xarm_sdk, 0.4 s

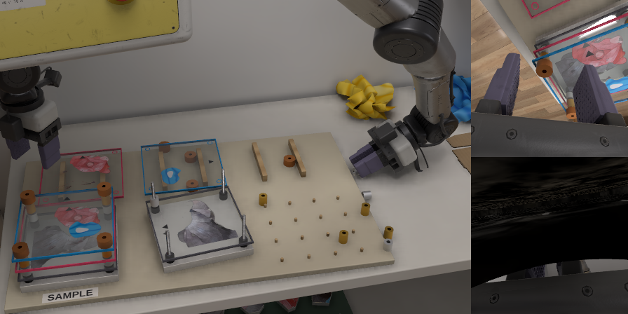R 105 -542 824, 7 86 -50, -100 8 0, 14. L 164 76 966, 0 -1 -100, -70 -71 1, 56. Base. Camera -801 46 1628, 76 -26 -60, -33 -94 0
right.set_servo_cartesian([104.9, -541.6, 823.6, -179.7, 59.9, -94.3])
right.set_gripper_position(127)
left.set_servo_cartesian([163.9, 75.5, 965.5, 179.7, -0.1, -44.8])
left.set_gripper_position(506)
base.move(0.0, 0.0, 0.0)

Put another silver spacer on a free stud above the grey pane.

right.set_servo_cartesian([101.9, -510.3, 852.1, -179.9, 54.1, -82.4])
right.set_gripper_position(0)
